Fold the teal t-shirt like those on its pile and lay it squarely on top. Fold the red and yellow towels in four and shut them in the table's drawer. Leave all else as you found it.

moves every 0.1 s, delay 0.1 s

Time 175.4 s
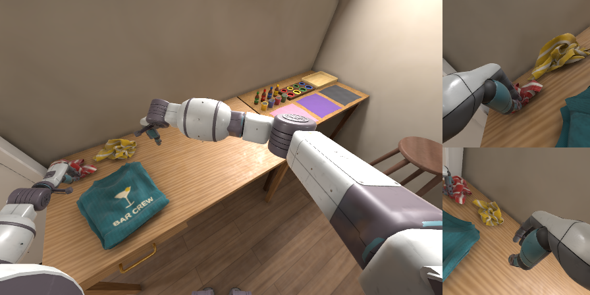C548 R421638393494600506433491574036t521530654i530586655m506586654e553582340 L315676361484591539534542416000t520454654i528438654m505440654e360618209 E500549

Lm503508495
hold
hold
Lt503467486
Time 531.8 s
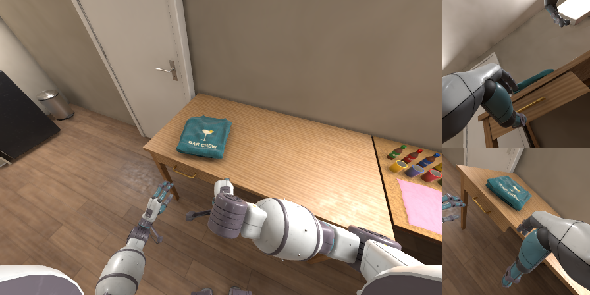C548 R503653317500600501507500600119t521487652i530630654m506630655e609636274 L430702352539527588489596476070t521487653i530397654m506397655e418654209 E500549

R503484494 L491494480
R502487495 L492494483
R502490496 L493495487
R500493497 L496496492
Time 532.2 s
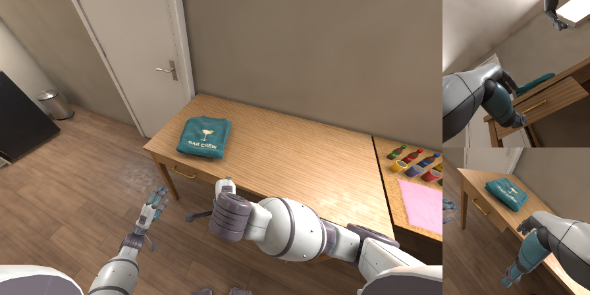C548 R504647315500600500507500600119t521487652i530630654m506630655e608635276 L427699344539527588489596476070t521487653i530397654m506397655e416652201 E500549

R500497499
hold
hold
hold
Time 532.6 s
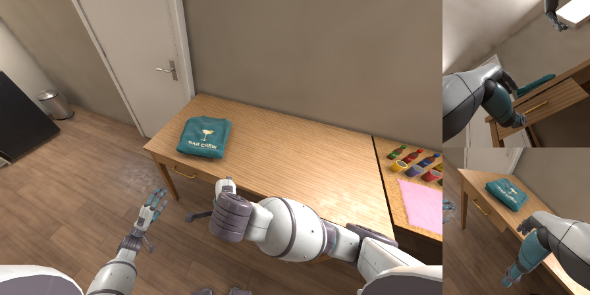C548 R504646314500600500507500600119t521487652i530630654m506630655e608635276 L426699342539526588489596476070t521487653i530397654m506397655e415651199 E500549

hold
hold
L500499500
hold
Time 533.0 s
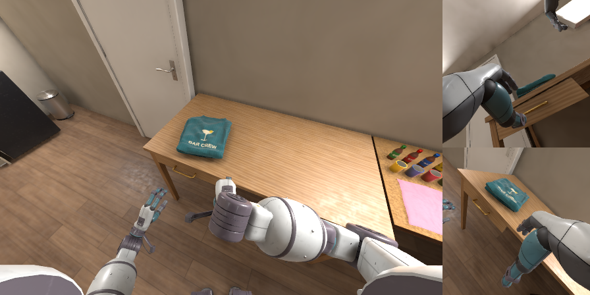C548 R504646314500600500507500600119t521487652i530630654m506630655e608635276 L426699342539526588489596476070t521487653i530397654m506397655e415651199 E500549

hold
hold
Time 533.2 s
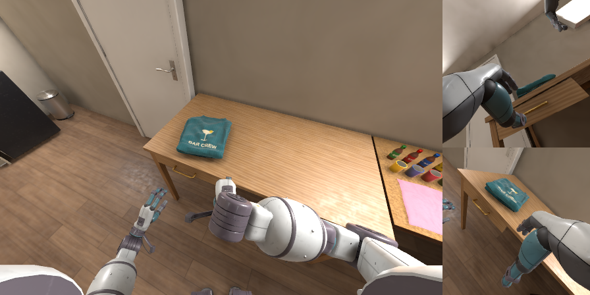C548 R504646314500600500507500600119t521487652i530630654m506630655e608635276 L426699342539526588489596476070t521487653i530397654m506397655e415651199 E500549

hold
hold
hold
hold
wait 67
done
